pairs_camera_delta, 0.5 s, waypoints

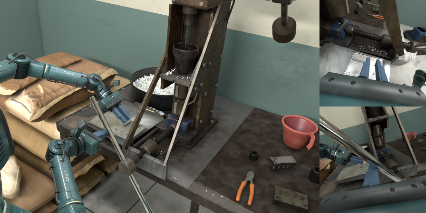R -189 93 1093, 61 -22 76, 78 36 -52, 0. L -144 52 1288, 66 75 -6, -52 40 -76, 16. Base. Camera 800, 6 -87 -49

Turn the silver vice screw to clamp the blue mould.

R: position x=+90 y=-48 z=-89 rotation rx=+0.0 ry=+0.1 rz=-0.1 | L: position x=+0 y=+0 z=+0 | base forward=+0 left=+0 turn_left=+0.0
